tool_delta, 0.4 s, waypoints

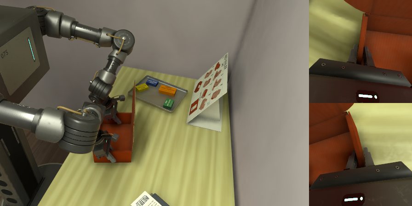R -113 882 660, 44 90 1, 1 0 -100, 21. L -115 889 906, 43 89 14, 0 16 -99, 18. Base. Camera 917, 5 64 77, 100 -8 0

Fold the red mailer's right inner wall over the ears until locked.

R502500503500499500500 L502499503500500500498 B500500500
